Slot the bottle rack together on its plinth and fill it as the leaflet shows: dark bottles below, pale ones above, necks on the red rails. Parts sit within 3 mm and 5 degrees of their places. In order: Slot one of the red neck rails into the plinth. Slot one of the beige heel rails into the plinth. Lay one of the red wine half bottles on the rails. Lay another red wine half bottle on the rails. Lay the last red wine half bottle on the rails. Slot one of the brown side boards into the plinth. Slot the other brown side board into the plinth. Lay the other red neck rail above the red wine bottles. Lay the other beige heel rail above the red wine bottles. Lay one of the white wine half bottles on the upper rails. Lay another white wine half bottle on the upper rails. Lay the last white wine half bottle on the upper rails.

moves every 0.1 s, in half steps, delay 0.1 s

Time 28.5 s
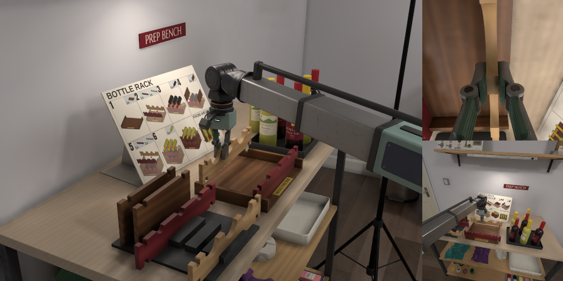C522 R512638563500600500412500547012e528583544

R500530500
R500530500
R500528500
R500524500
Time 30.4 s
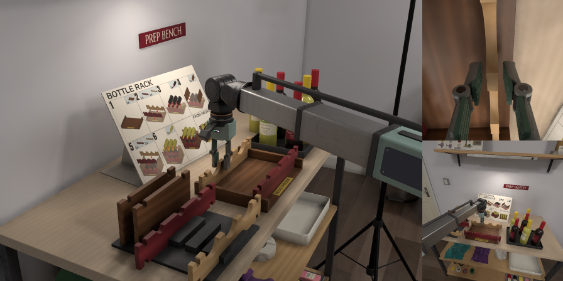C522 R512641563500600500412500547025e528584544

R530400529510510494500
R552402549517518488540
R571412567523524485540
R580424576527528482540
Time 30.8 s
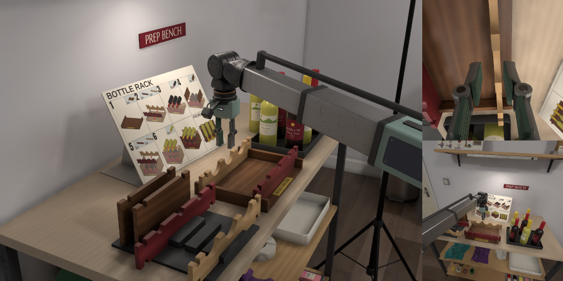C522 R518624569505600507415500553033e532570547

R585430581528530480531
R587434584527530478500
R587434584525530477500
R589436585524530474500
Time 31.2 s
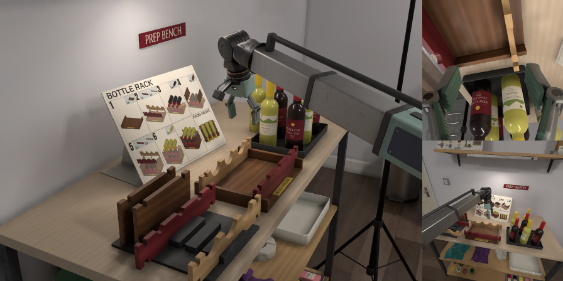C522 R534610585521595522428500569073e537561553

R590436584524532474500
R590436584523532471500
R590438584522532471500
R588442583520530470500
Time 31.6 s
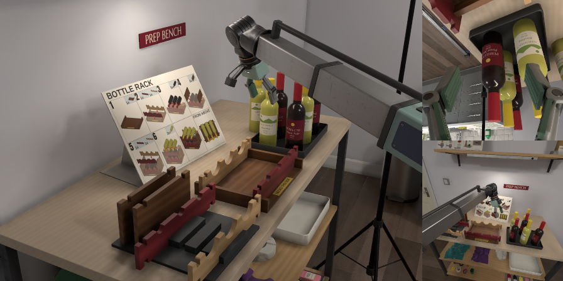C522 R548600598538588528440500580074e541555564

R587448580520530470500
R583456576517528471500
R572480566513524475500
R561506553508520479500
